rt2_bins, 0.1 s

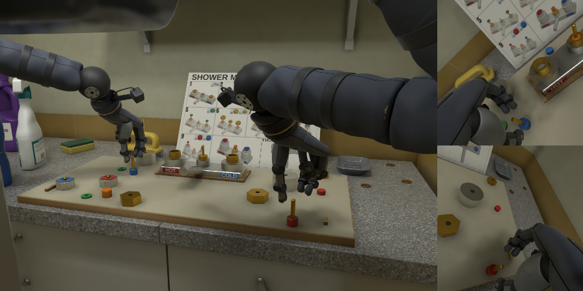R 357 -242 87, 0 0 -100, 77 -64 0, 43, tips 15 18 125, 24 76 126, 6 76 125, -10 40 66, -21 40 59. L 561 180 73, 0 0 -100, -99 13 0, 33, tips 15 -22 125, 23 -70 126, 6 -71 125, -10 -40 66, -21 -39 59. Camera -262 -254 335, 94 23 -26, 23 -97 -1

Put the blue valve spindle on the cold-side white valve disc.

0 128 128 128 128 128 128 142 128 128 128 128 128 128 128 128 128 128 128 128 128 128 128 128 128 121 128 128 128 192 128 127 128 128 129 128 128 129 128 128 128 128 128 128 128
